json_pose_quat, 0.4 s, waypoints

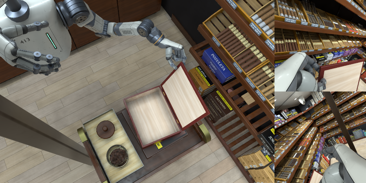R 332 58 647, 14 92 -36, 99 -14 1, 96, tips 15 -12 123, 21 106 124, 4 106 125, -13 107 122, -28 104 102. L 385 481 223, 81 -21 -55, -27 -96 -4, 2, tips 16 -36 121, 16 -63 123, 6 -44 71, -10 -40 64, -21 -39 58. Camera 709 93 1102, -33 18 -93, 49 87 0
{"right": {"position": [0.332, 0.058, 0.647], "rotation": [0.367, -0.620, -0.542, -0.432], "gripper": 0.096, "thumb": [0.015, -0.012, 0.123], "index": [0.021, 0.106, 0.124], "middle": [0.004, 0.106, 0.125], "ring": [-0.013, 0.107, 0.122], "little": [-0.028, 0.104, 0.102]}, "left": {"position": [0.385, 0.481, 0.223], "rotation": [0.049, 0.869, -0.130, 0.474], "gripper": 0.002, "thumb": [0.016, -0.036, 0.121], "index": [0.016, -0.063, 0.123], "middle": [0.006, -0.044, 0.071], "ring": [-0.010, -0.040, 0.064], "little": [-0.021, -0.039, 0.058]}}

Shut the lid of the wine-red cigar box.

{"left": {"position": [0.385, 0.419, 0.238], "rotation": [0.023, 0.851, -0.275, 0.446], "gripper": 0.027, "thumb": [0.015, -0.015, 0.125], "index": [0.015, -0.077, 0.126], "middle": [0.006, -0.044, 0.073], "ring": [-0.010, -0.040, 0.066], "little": [-0.021, -0.039, 0.060]}}
